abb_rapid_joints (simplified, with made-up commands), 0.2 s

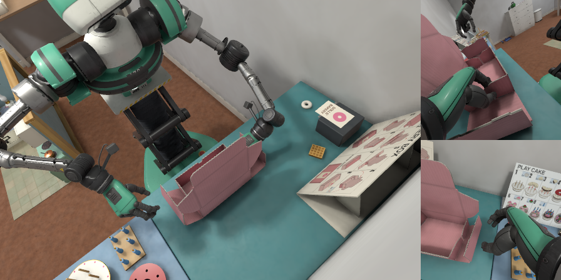R joints 83 80 -84 123 61 -43 70, 505 -215 919, 8 44 -90, 99 -12 2, 47, tips 15 16 125, 24 78 125, 6 78 126, -10 40 66, -21 39 60. L joints 48 33 -43 71 103 -80 -72, 494 107 777, -19 -30 -93, -2 95 -30, 0, tips 17 -41 123, 27 -52 126, 8 -52 126, -10 -43 56, -21 -42 50. Torso joints 223. Camera 921 -145 1633, -53 23 -82, 60 78 -17
T_ROB_R: MoveAbsJ [83.1,80.0,-83.5,123.3,61.1,-42.9,69.8], v10, fine, tool0;
T_ROB_R: g_MoveTo 47.2;
T_ROB_R: Set_thumb [14.8,15.6,124.5];
T_ROB_R: Set_index [23.6,78.0,125.0];
T_ROB_R: Set_middle [6.4,77.7,125.5];
T_ROB_R: Set_ring [-9.8,40.2,66.0];
T_ROB_R: Set_little [-21.1,38.6,59.9];
T_ROB_L: MoveAbsJ [48.2,32.9,-42.7,70.9,103.2,-79.6,-72.1], v10, fine, tool0;
T_ROB_L: g_MoveTo 0.0;
T_ROB_L: Set_thumb [16.6,-40.9,122.6];
T_ROB_L: Set_index [27.3,-52.0,126.2];
T_ROB_L: Set_middle [7.8,-52.3,125.5];
T_ROB_L: Set_ring [-10.2,-43.2,56.0];
T_ROB_L: Set_little [-21.3,-41.8,49.8];
Set_torso [223.0];

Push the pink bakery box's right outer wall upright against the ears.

T_ROB_R: MoveAbsJ [85.4,75.6,-85.7,120.0,62.5,-52.8,89.5], v100, fine, tool0;
T_ROB_R: g_MoveTo 47.5;
T_ROB_R: Set_thumb [14.7,15.4,124.5];
T_ROB_R: Set_index [23.7,78.5,125.1];
T_ROB_R: Set_middle [6.5,77.6,125.6];
T_ROB_R: Set_ring [-9.8,40.0,65.9];
T_ROB_R: Set_little [-20.8,38.6,59.9];
T_ROB_L: MoveAbsJ [48.5,31.6,-43.3,67.9,103.3,-80.5,-72.8], v60, fine, tool0;
T_ROB_L: Set_thumb [18.8,-69.3,108.4];
T_ROB_L: Set_index [18.1,-33.2,117.5];
T_ROB_L: Set_middle [4.3,-36.4,115.7];
T_ROB_L: Set_ring [-10.5,-43.3,56.1];
T_ROB_L: Set_little [-21.5,-41.9,50.6];
